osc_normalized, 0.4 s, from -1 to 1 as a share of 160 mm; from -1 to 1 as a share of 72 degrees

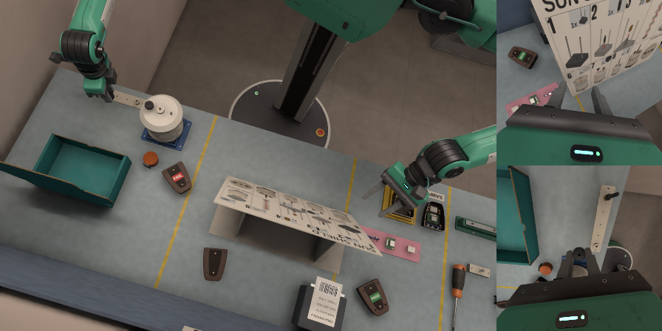R 595 -408 141, 0 1 -100, -84 -54 -1, 24. L 465 397 202, 54 -19 -82, -32 -95 1, 50. Base. Camera 849 134 1030, -32 -9 -94, -54 84 11

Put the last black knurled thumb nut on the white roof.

[0.003, 0.507, 0.229, -0.001, -0.006, 0.220, 1.00, 0.000, 0.002, -0.001, 0.000, 0.000, 0.000, 0.08, 0.000, 0.000, 0.000]
